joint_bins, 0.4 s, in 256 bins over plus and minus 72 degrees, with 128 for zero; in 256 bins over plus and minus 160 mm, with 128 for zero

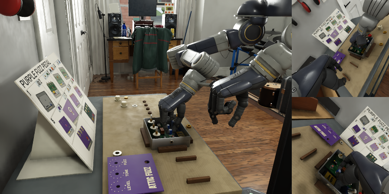R joints 14 67 -90 99 30 -83 76, 471 42 52, 3 1 -100, 98 17 3, 0, tips 15 36 124, 16 58 125, 7 45 63, -10 43 56, -22 42 51. L joints 76 63 -67 128 69 -87 14, 397 225 169, 2 -1 -100, -91 42 -3, 12, tips 15 -28 125, 15 -66 126, 6 -44 74, -10 -40 66, -21 -39 60. Torso joints 486. Base. Camera 669 680 405, -17 -93 -34, -99 17 1

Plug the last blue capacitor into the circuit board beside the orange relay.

128 127 128 128 127 129 128 0 128 128 128 128 128 128 128 128 128 128 128 128 128 128 128 128 128 128 128 128 128 128 33 128 128 128 128 128 128 128 128 128 128 128 128 128 128 128 128 128 128 128
